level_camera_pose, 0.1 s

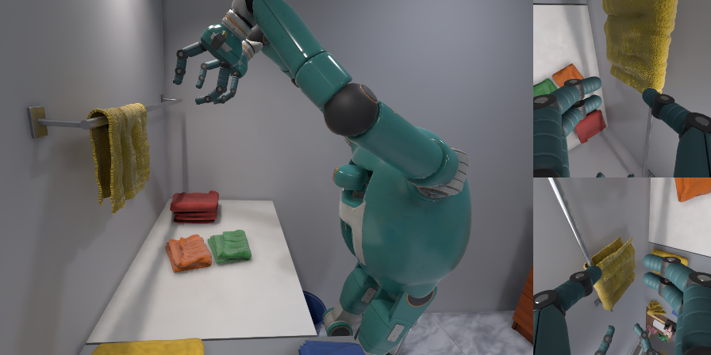R -166 19 891, -57 74 -35, 79 61 0, 45, tips 0 -32 145, 12 31 146, -12 31 147. L -166 10 677, -60 80 4, -80 -60 1, 45, tips 0 31 145, 12 -30 147, -12 -31 146. Base. Camera 1356, 2 29 96, 100 -6 0
R458505473443574465579561500045t500500500i500500500m500500500 L458502419440580504420440501045t500500500i500500500m500500500 B500500500

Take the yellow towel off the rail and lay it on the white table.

R458503472443574464579561499046m500500499 L458500419439579504421439502046
